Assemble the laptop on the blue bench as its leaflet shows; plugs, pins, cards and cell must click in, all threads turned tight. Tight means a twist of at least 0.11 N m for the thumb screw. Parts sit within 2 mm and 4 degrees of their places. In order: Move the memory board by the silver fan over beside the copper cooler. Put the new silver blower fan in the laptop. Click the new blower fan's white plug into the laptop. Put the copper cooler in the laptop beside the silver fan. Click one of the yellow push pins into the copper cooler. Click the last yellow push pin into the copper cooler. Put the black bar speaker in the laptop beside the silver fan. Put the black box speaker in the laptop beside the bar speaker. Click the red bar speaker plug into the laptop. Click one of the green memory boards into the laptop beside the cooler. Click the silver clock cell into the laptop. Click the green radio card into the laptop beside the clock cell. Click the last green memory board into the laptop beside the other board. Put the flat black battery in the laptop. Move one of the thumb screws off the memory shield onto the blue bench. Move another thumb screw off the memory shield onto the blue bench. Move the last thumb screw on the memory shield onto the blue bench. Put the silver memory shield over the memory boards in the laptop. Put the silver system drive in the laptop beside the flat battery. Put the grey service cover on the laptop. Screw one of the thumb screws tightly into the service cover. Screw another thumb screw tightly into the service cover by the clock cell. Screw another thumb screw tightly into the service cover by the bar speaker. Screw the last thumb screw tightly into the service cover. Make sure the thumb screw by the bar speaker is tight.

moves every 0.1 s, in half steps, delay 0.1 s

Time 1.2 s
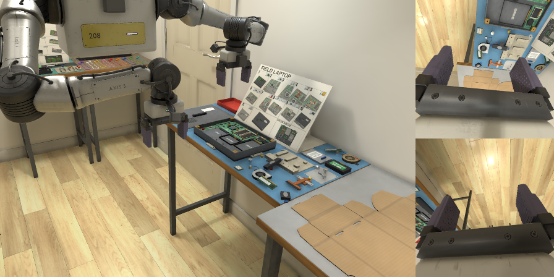C526 R475599452500600500415500447094e398560427 L526580531500600500585500553094e552545607

hold
B500500499
B500500495
B501500490
B501500485
B501500480
B501500475
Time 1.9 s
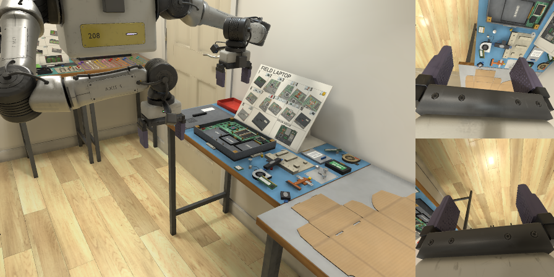C526 R473599451500600500414500449094e395560428 L526580527500600500586500551094e554545604

B502500470
B503500466
B503501462
B503501457
B503500452
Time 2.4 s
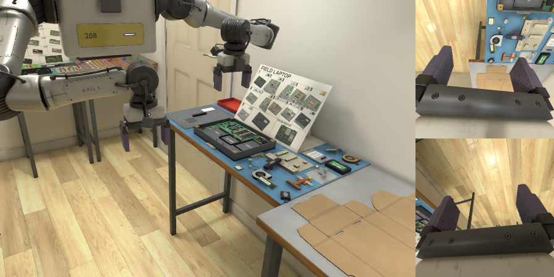C526 R462599444500600500409500459094e382560430 L524580514500600500591500540094e560545586

B504500448
B505501444
B505502441
B506502437
B507502434
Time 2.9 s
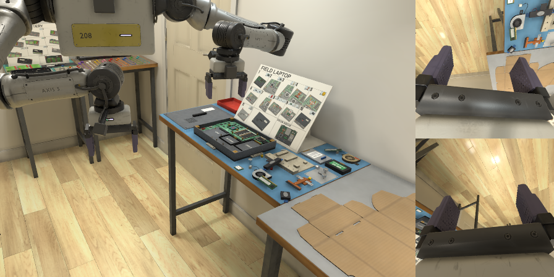C526 R442599435500600500402500478094e361560437 L517580491500600500598500522094e566545555

B507503430
B507504427
B507505424
B508505422
B508505419
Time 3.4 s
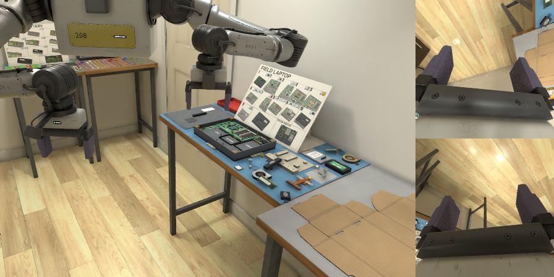C526 R415599429500600500400500504094e337560452 L502580464500600500600500495094e566545513

B508507418
B508508416
B508508415
B508509413
B507510412
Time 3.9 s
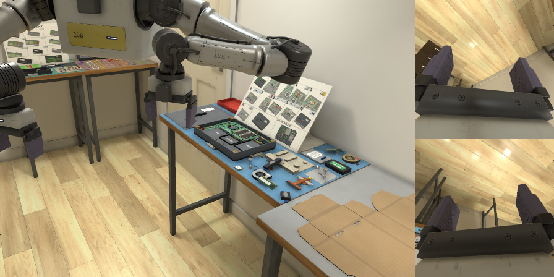C526 R385599430500600500406500534094e317560476 L478580438500600500594500465094e554545465

B507511412
B506511411
B505511411
B505512412
B504512412
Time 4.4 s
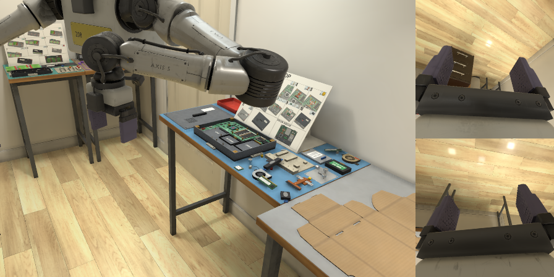C526 R356599443500600500422500563094e307560508 L447580420500600500577500437094e527545420

B503512413
B502511415
B501511416
B500511417
B500510419
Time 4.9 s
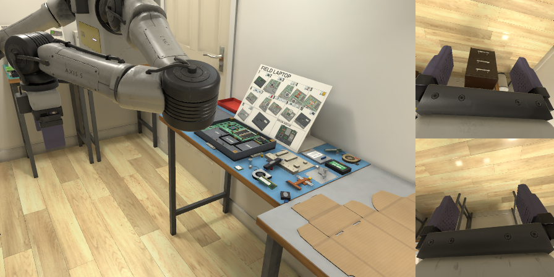C526 R335599464500600500446500584094e310560542 L414580414500600500553500415094e491545388

B500510422
B499509424
B498508426
B498507429
B498507433
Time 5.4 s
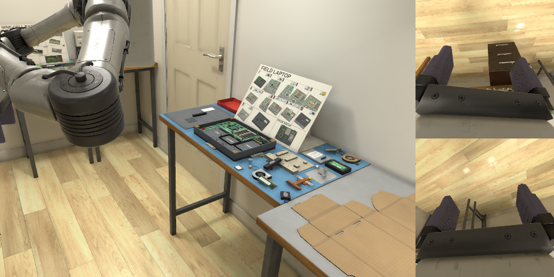C526 R325599490500600500473500596094e323560571 L386580418500600500527500404094e452545372

B497506436
B497505440
B498505443
B498504448
B498503452
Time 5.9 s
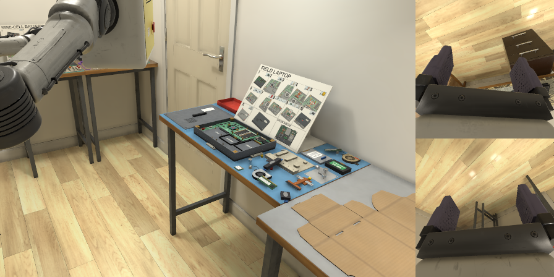C526 R323599513500600500496500600094e339560592 L365580430500600500504500400094e419545369

B498503456
B498503460
B499502465
B499501470
B499501474
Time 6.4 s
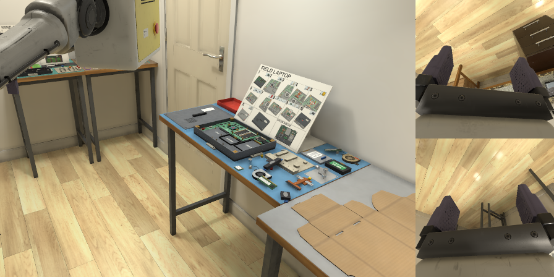C526 R324599529500600500512500599094e353560605 L353580440500600500488500401094e396545372

B499501479
B499501484
B500501490
B500500494
hold
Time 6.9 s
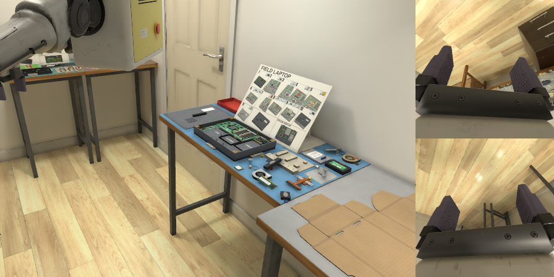C526 R326599537500600500519500598094e360560610 L348580446500600500481500402094e387545375

B500500496
B500501491
B499501485
B499501480
B499501475
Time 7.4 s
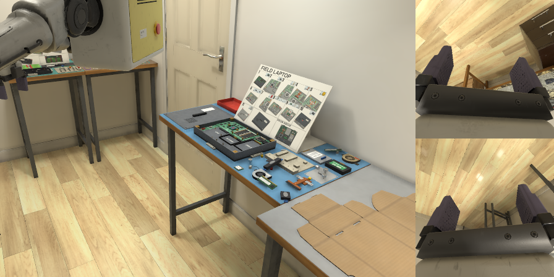C526 R326599539500600500522500598094e363560612 L346580448500600500478500402094e383545376

B499501470
B498501466
B498502461
B498502456
B497502452
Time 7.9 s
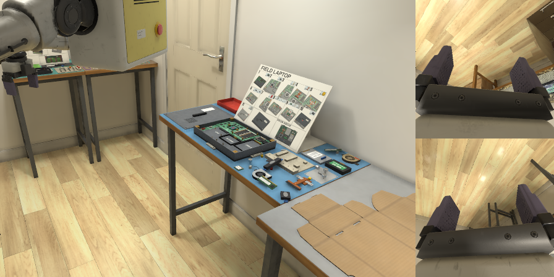C526 R330599551500600500533500595094e375560619 L340580458500600500467500406094e368545382

B496503449
B496503445
B495503440
B495503436
B494503433
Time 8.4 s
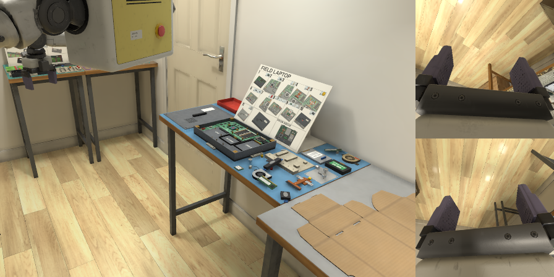C526 R341599569500600500551500586094e398560627 L331580476500600500449500414094e344545396

B493502429
B492503427
B492503424
B491502422
B490502420
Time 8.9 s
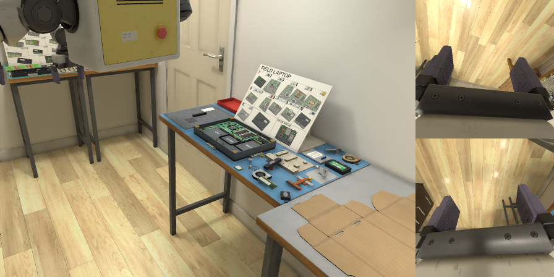C526 R361599589500600500572500570094e432560630 L328580502500600500428500430094e319545422

B489502418
B489501415
B489500414
B488499413
B488498412
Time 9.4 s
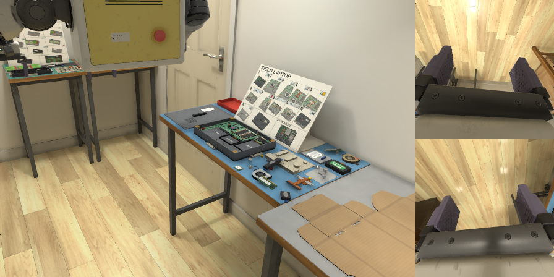C526 R392599605500600500589500545094e472560622 L334580532500600500410500455094e301545458

B488498412
B488497411
B488496411
B488495412
B489494413
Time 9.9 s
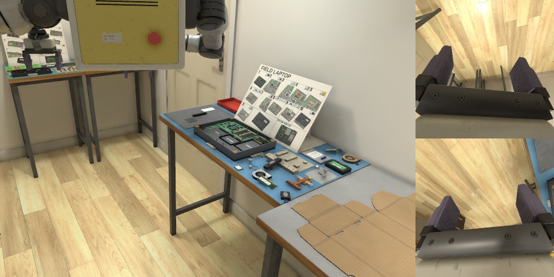C526 R431599610500600500599500513094e512560601 L352580560500600500401500487094e297545501

B489494414
B490494415
B491493416
B492493418
B492493420
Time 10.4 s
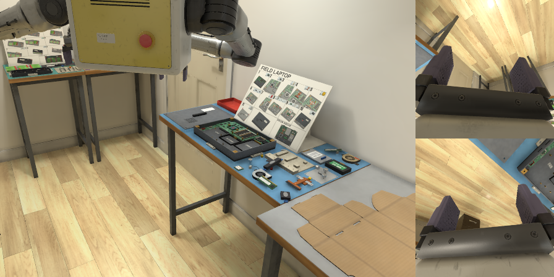C526 R470599604500600500598500482094e544560570 L380580581500600500402500519094e309545542

B493493422
B495493425
B496493428
B496494431
B496494434
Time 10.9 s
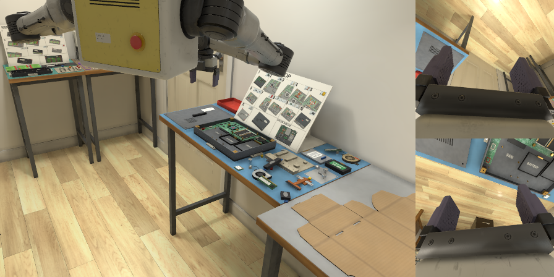C526 R504599590500600500589500455094e565560536 L410580594500600500411500546094e331545576

B497494439
B498494442
B498495445
B498496450
B499497454
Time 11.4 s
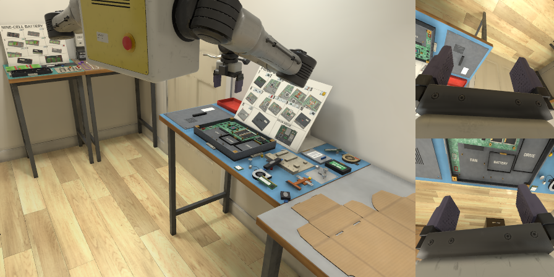C526 R527599573500600500577500436094e574560507 L437580598500600500424500565094e356545599

B499497459
B499497463
B500497468
B500498472
B500499477
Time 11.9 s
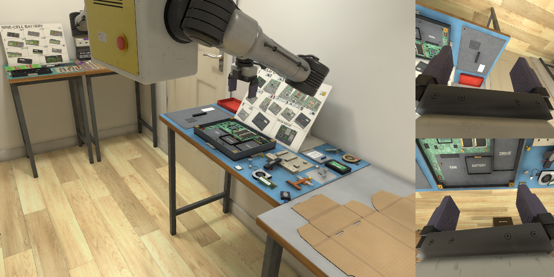C526 R540599560500600500566500425094e577560488 L454580598500600500434500575094e374545611

B500499483
B500499488
B500499493
hold
hold
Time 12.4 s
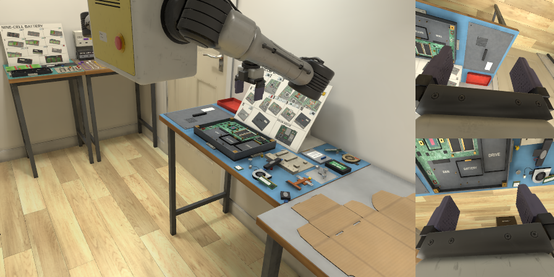C526 R545599554500600500562500421094e577560480 L461580597500600500439500579094e382545615

R523486487499500503500 L518498508498510505500
R548472474498500505500 L538496518495524510500e564554513
R575458460494500506500 L562496525495536515500e594552524
R582454456492500507500 L570494530494542519500e607530532
R586450455493500509500 L573492533492544520500e610504535
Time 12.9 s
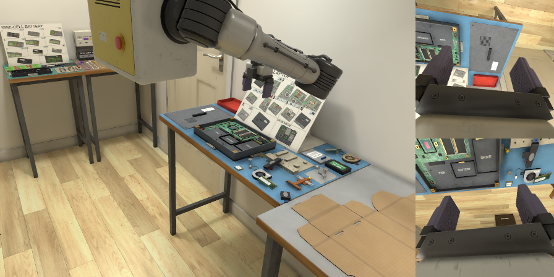C526 R553594549497600498562500421094e581557474 L468579600493600498451499587094e394553617

R589448453494500508500e534450446 L571490532492542518500e598474535
R593446450493502509500e534436446 L556492527495536515500e575464531
R591446451493502509500e527442450 L542494521496528512500e554466521
R586450450493500509500e522446454 L524498513e531482510
R581452454494500506500e519442459 L508500506501504502500e512490504
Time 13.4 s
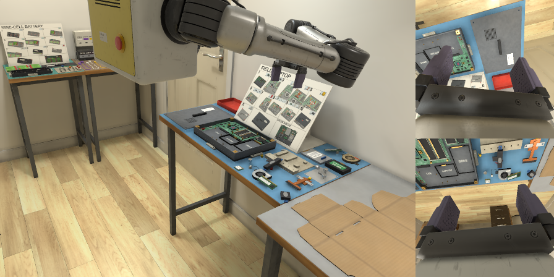C526 R577580537489599492561500421094e590543460 L485577608477597497485500599094e417549625

R569460461494500506500e513456470
R555468470496500506500e508464482
R531482485e505476490
Re502486495
R500500500
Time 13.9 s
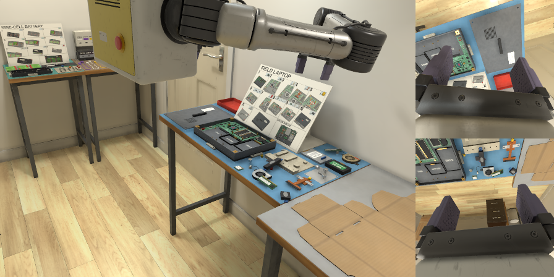C526 R594570528483598488561501421094e593532452 L486577609476597497487499599094e418548626

hold
hold
R500508500e501510502 L500506500e500508500
R500520500e501522502 L500520500e500522500
R500536500e501536502 L500534500e500536500
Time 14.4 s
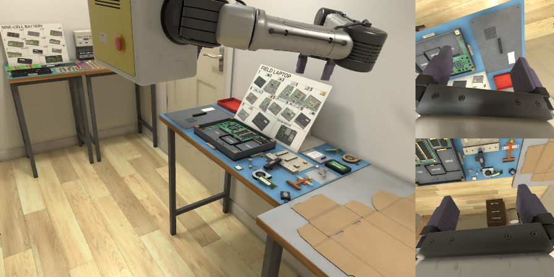C526 R594571528484598488561500421094e593532452 L486578609476597497486499599094e418548626

R500546500e500544500 L500546500e499544498
R500554500e498548501 L500554500e497546499
R498550501e500546500 L499552498e497544499
R500544500e500544500 L500544500e500542500
R500538500e500540500 L500538500e500542500
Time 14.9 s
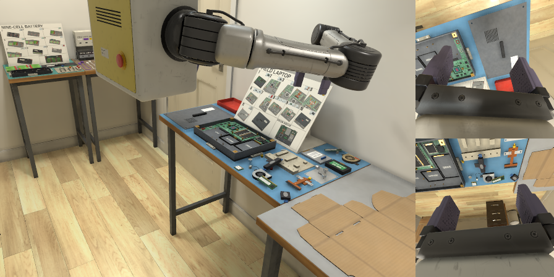C526 R593584528483598488561500421094e593544452 L486591609476597497486499599094e418559626

R500540500e500540500 L500538500e500542500
R500540500e500540500 L500540500e500542500
R500540500e500540500 L500540500e500540500
R500538500e500538500 L500538500e500538500
R500532500e501536502 L500532500e501536502
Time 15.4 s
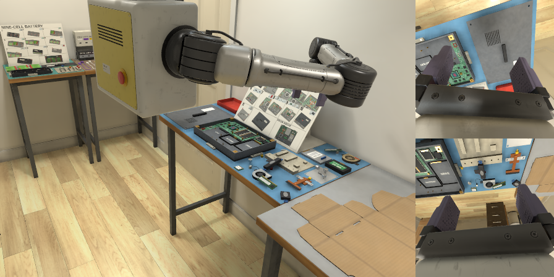C526 R594595528483598488561500421094e593555452 L486602609476597497486499599094e418570626

R500518500e501526502 L500520500e501526502
hold
hold
hold
hold
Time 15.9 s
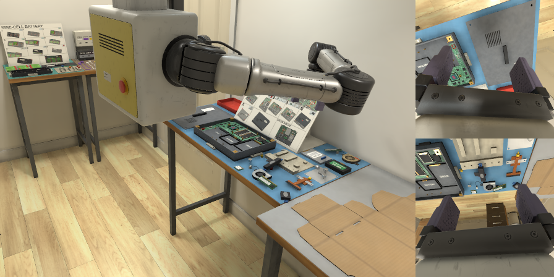C526 R594598528484598488561500421094e593560452 L486605609476597497486499599094e418576626

R498502494500496500500 L502500495500502500500
R492506471498480501500 L522500473500512500500e527504503
R486510443498460501500 L542502447499524498500e559500504
R480514416498440501500e503480431 L562504423497534499500e586486508
R476516402498428501500e500474417 L572504411498538501500e606466507
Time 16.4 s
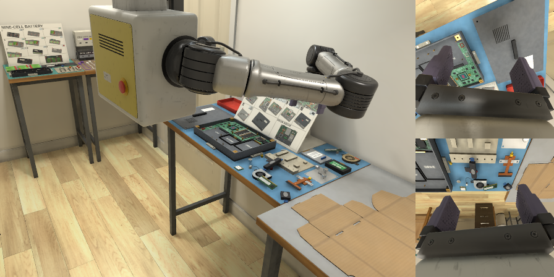C526 R591600520486598484576500435094e593560448 L492605601476597500498500600094e424576626

R474518397498422501500e494486413 L577502407500540500500e618452503
R472518397498422501500e489496410 L575502407499542498500e624442492
R470518398498422501500 L573504406497542499500e626434483
R472518397496422501500 L575502405497542499500e629434469
R475518401496424499500 L577502407499542498500e625440457
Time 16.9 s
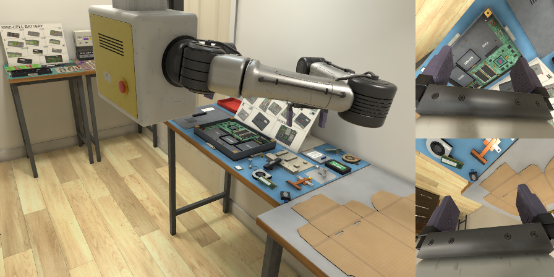C526 R584604492501597478600499502094e591556424 L512606576478597508536500593094e456563625

R475516407498428501500 L577504407499542498500e618466445
R476514421498438501500 L576504405499542498500e609494436
R482510438498452501500 L575504405497542499500e602502428
R490506467498474501500 L575502407497540499500
L571502413499538498500
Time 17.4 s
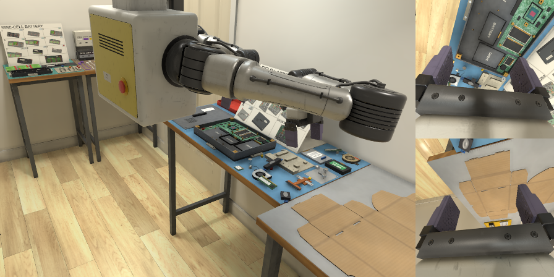C526 R578608472513597480584500554094e583555402 L532607551483597515569501573094e487555610

L562502425499534498500
L547502443499526498500
L526502467499514498500
L509500488
hold
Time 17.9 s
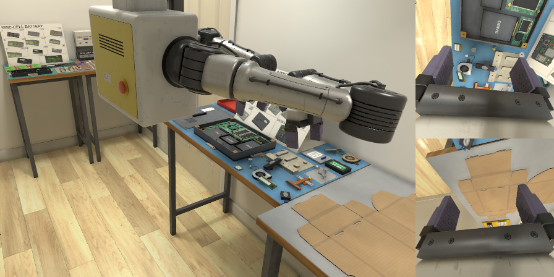C526 R578608471513597479584500555094e583555400 L544607536488597519583500555094e503556594

L498500501500500500500
R498504501500500500460 L498502505
R487522507508496504460 L482504528497500499500
R474542516515492507460 L464506555
R459566527522490513500 L446510581495500498500
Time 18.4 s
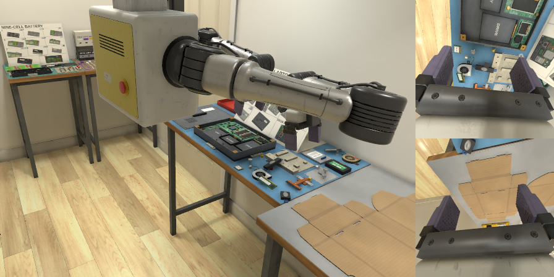C526 R577611472512598483583499556094e583555400 L542608540488598518583500555094e501556596

R450584533527486516500 L436514595495500498500
R445592537532484518460 L433514603494500496500e395498586
R443592535532486518466 L431514603494500496500e390492578
R451586530525488517500 L431514605494500496500e381496570
R465578521519490512500 L431514605495500498500
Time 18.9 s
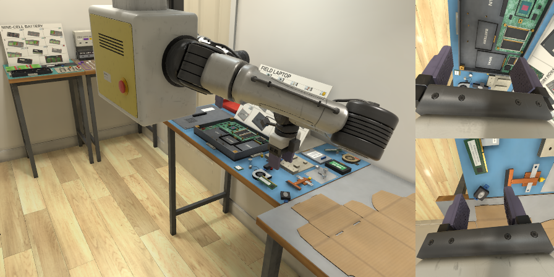C526 R563633481498600508576496565052e581564400 L525611565492599513584500555094e477556617

R481564511511494507500 L433512603495500498500
R491548505505498502500 L432514601493500498500
R499528503 L433514603494500496500
L431514605494500496500
L431514603494500496500
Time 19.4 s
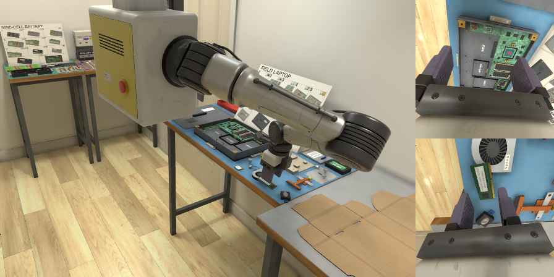C526 R559646484493599515573495568041e580571402 L507615593495600507584500555094e442556630

L431514603495498498500e384488501
L433514605495498498500e396488495
R500500500 L435514602494500496500e405488489
L439520592494500496500
L447526576497500497500
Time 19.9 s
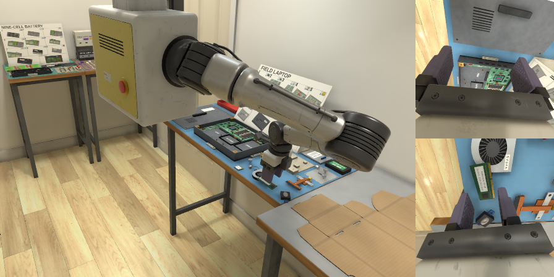C526 R559646483493599515573495568041e580571402 L488619621499600501584500555094e412554629

L468538547
L487544522500500500500
L498532505
L501510502
hold
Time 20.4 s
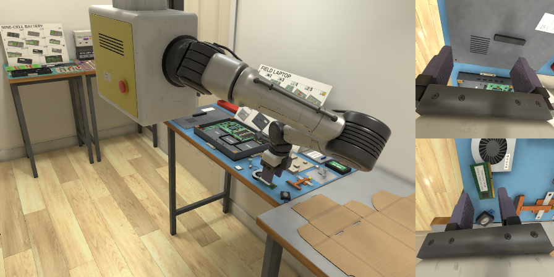C526 R560646483493599515573495568041e580571402 L482627629500600500584501555094e405556628

hold
hold
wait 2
L502500499
hold
hold
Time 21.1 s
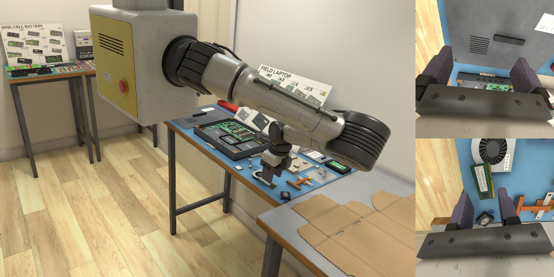C526 R559646483493599515573495568041e580571402 L483627630500600500584500555094e405556628

hold
R499516503502500499500
R498530505501500497500
R496532506501502497500
R498524505501502497500
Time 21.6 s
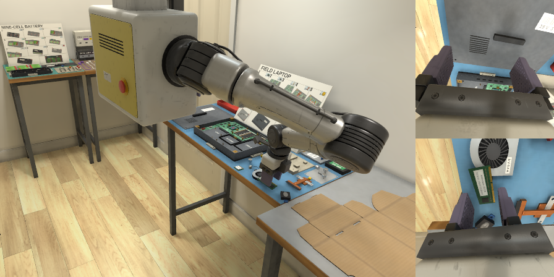C526 R559650484494599516573494568041e580573403 L483627629500600500584500555094e405556628

R499518503
R498514501
hold
hold
R500500500500500500496
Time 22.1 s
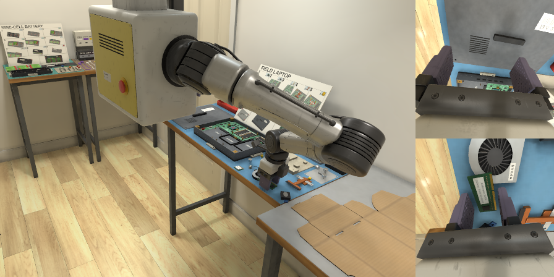C526 R559654485495599516574493567041e580576405 L483627630500600500584500555094e405556628

hold
R501500502500500500496
R500500500500500500496
hold
R500500500500500500496
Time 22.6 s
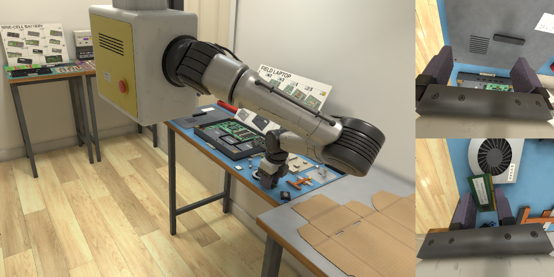C526 R559654485495599516574493567033e580576405 L483627630500600500584500555094e405556628

hold
R500500500500500500496
hold
R500500500500500500496
R500500500500500500505
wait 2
R506484504
R513468512497502499500
R532472529490508497500e520490539
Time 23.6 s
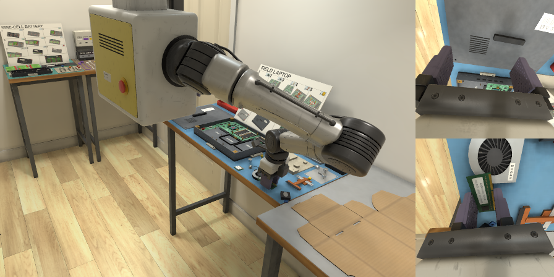C526 R559653485495599516574493567029e580575405 L483627630500600500584500555094e405556628

R547486547483512495500
R554496555482512496500
R550500550484512497500
R538504535489510498500
R525508523490506497500
